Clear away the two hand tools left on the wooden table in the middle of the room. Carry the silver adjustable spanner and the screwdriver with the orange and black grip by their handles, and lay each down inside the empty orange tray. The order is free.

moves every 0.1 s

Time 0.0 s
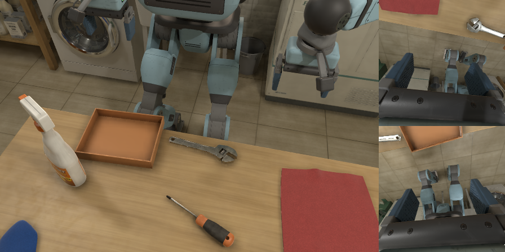C551 R449616419500600500403500522094e360584463 L560622375500600500402500522094e640589434

hold
R503503498500499500500
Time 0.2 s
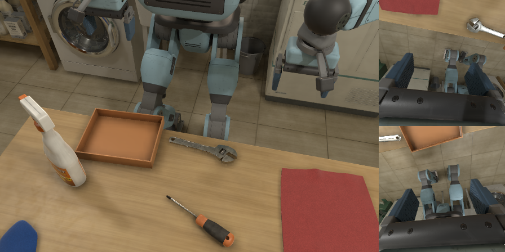C551 R449616419500600500402500522094e360584463 L560622375500600500402500522094e639589434

R509506494500496500500
R516512489500492500500
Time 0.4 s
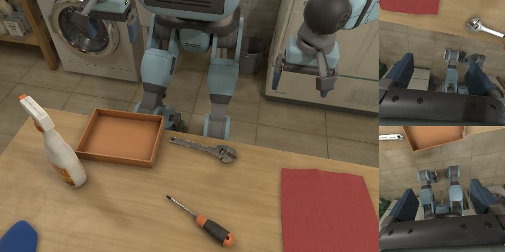C551 R451618418500600500402500520094e362585461 L560622375500600500402500522094e640589434

R523518485500487500500
R527521482500483500500
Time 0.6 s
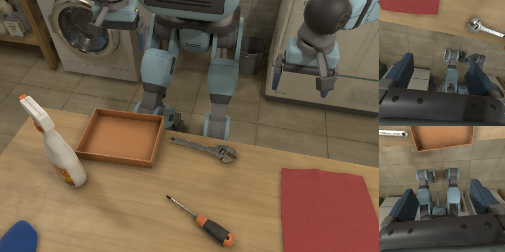C551 R457623414500600500400500507094e366587457 L560622375500600500402500522094e640589434

R529521481500482500500
R530522481500481500500
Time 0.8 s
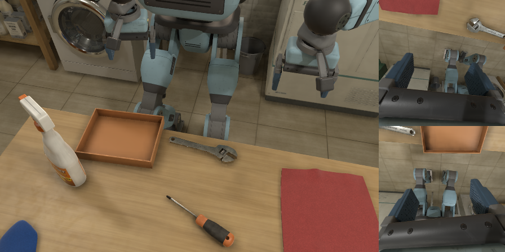C551 R464627409500600501400500492094e372590452 L560622375500600500402500522094e639589434

R530523481499481500494e528510482
R529523480499481500500e529510483
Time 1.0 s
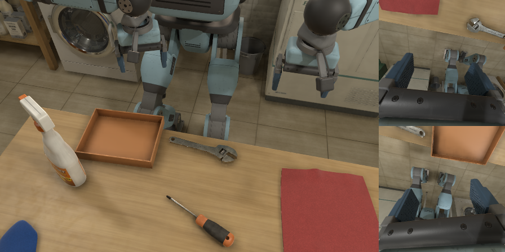C551 R470633405500600500403500478088e379593448 L560622375500600500402500522094e639589434

R529523481500481500489e529512484
R529524481500481499500e530513485
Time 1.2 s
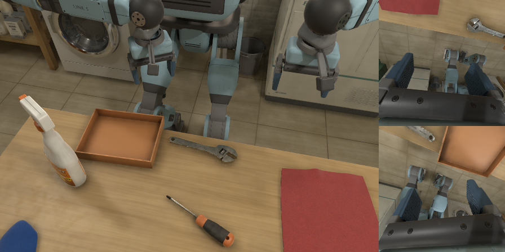C551 R477638401500600501407500464083e385595444 L560622375500600500402500522094e640589434

R529525481499481499495
R528525481499482500500
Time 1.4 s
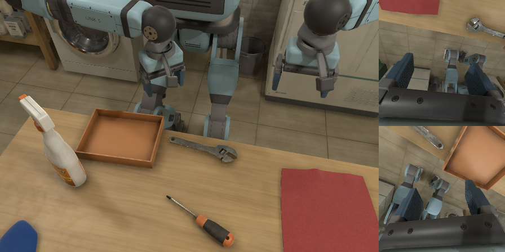C551 R482642398500600500411500454078e392599442 L560622375500600500402500522094e640589434

R528525482499482500495
R527527483500481500500
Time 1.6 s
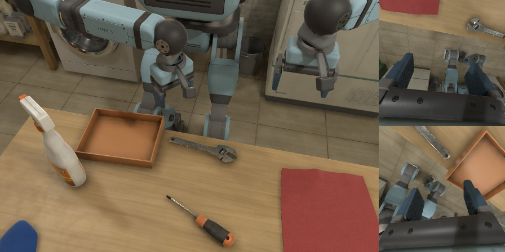C551 R490649393500600500421500439073e399602439 L560622375500600500402500522094e639589434

R526528482500481500496
R525529483499481499500
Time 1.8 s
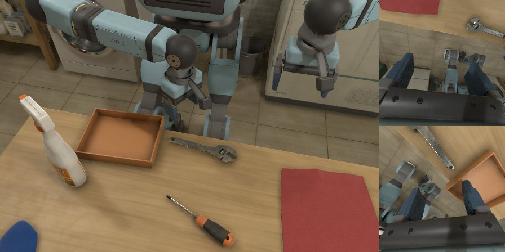C551 R494654390500600501428500430069e406606437 L560622375500600500402500522094e640589434

R524530484499481499495e529515495
R522532485500482500500e528514497
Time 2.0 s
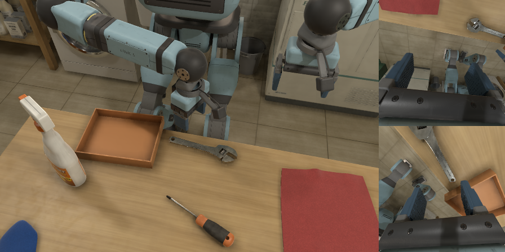C551 R501662385500600501442501418064e413609436 L560622375500600500402500522094e640588435

R520534487499482500500e528516497
R516533489499483500500e522517499
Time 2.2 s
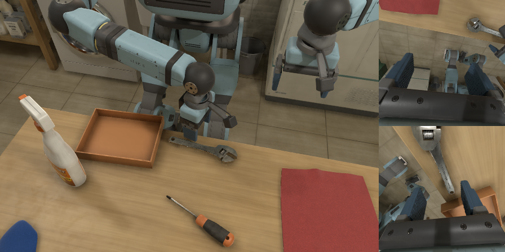C551 R504668383500600500451500413064e419613435 L560622375500600500402500522094e640589434

R512529491499486500500
R508523494500490500500
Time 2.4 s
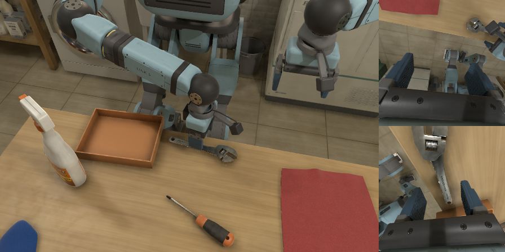C551 R507676381500600500463500407064e423616435 L560622375500600500402500522094e639589435

R505515497500494500500
R503509498
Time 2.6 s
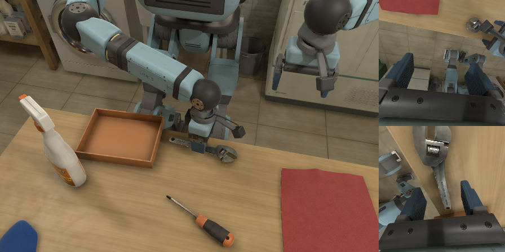C551 R508679380500600500466500406064e426619435 L560622375500600500402500522094e639589434

hold
hold
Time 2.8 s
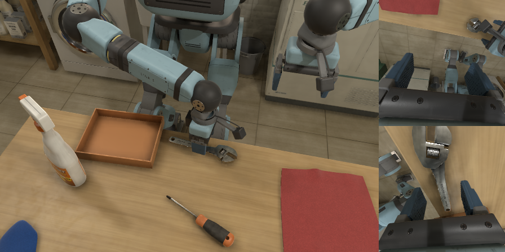C551 R508679380500600500466500406064e426619436 L560622375500600500402500522094e639589434

R500501500
R499507500
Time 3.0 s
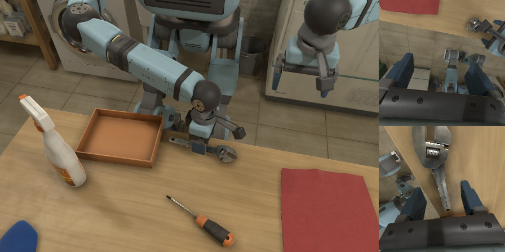C551 R508680380500600500466500406064e426619436 L560622375500600500402500522094e639589435

R499514501500499500492
R499517501
